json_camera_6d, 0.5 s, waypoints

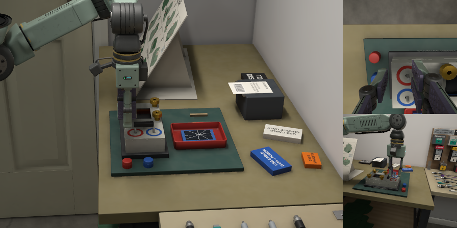R -106 6 1369, -3 88 47, -10 -47 88, 33. Camera 767, 2 -88 -47
{"arm": {"position": [-0.106, 0.006, 1.369], "rotation": [-0.994, 0.018, -0.104, -0.100, -0.473, 0.875], "gripper": 0.033}}

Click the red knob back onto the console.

{"arm": {"position": [-0.104, 0.051, 1.335], "rotation": [-0.390, 0.417, -0.821, -0.920, -0.206, 0.333], "gripper": 0.033}}
